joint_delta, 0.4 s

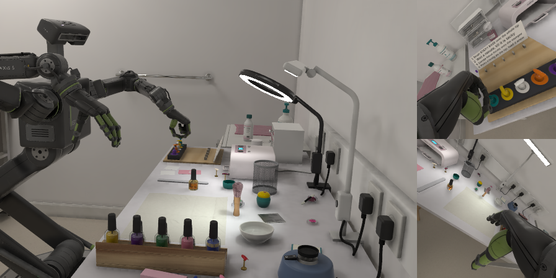R joints 44 121 -34 113 112 -57 6, 341 -477 204, 0 0 -100, 100 0 0, 96, tips 15 -12 123, 21 106 124, 4 106 125, -13 107 122, -28 104 102. L joints 111 71 -115 125 58 -63 69, 457 285 53, 2 -3 -100, -100 -10 -2, 0, tips 17 -38 105, 20 -49 107, 7 -43 71, -10 -40 63, -21 -39 57. Torso joints 240. Base. Camera 741 -1560 455, -9 97 -21, 100 9 3

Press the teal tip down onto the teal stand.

R499499501500500500501500 L490498497499488506507500t501497499i500502498m500500501r500500500l500500500 B500500500
